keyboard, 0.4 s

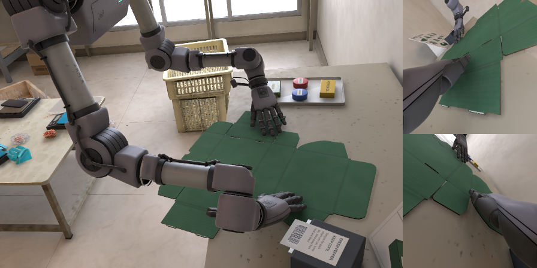R 77 738 673, 17 98 9, 58 -17 80, 28, tips 56 104 75, 30 141 99, 5 151 104, -20 145 98, -44 120 88. L 121 740 1137, 9 98 -15, -8 15 99, 31, tips 56 -104 74, 31 -145 95, 5 -156 99, -20 -144 98, -44 -120 88. Base. Camera 1512, -7 54 84, 99 13 0

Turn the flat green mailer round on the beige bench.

R> d50 w37 e4 x15 index 0 1 -1 middle 0 -1 0 L> a30 w30 q5 x3 middle 0 2 1
